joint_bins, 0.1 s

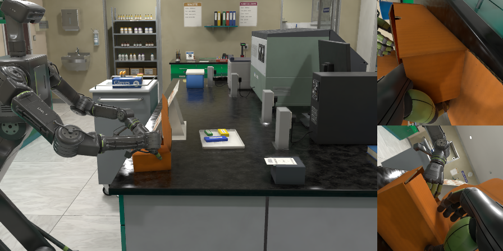R joints 50 27 -53 60 125 -63 -115, 558 -57 82, 32 58 -75, -31 81 49, 59, tips 15 10 125, 21 85 125, 4 82 125, -13 81 122, -27 82 109. L joints 29 41 -46 96 56 -34 -72, 546 159 20, 72 6 -69, -4 100 4, 0, tips 16 -41 124, 21 -54 125, 4 -53 125, -12 -52 122, -28 -52 109. Torso joints 442. Base. Camera 568 -1660 600, 8 97 -25, 100 -8 -1

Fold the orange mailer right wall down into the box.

127 129 127 132 126 132 130 107 128 128 128 128 128 128 128 128 128 128 128 128 128 128 128 128 128 128 128 128 128 128 0 128 125 126 128 130 127 128 129 128 128 128 128 128 128 128 128 128 128 128
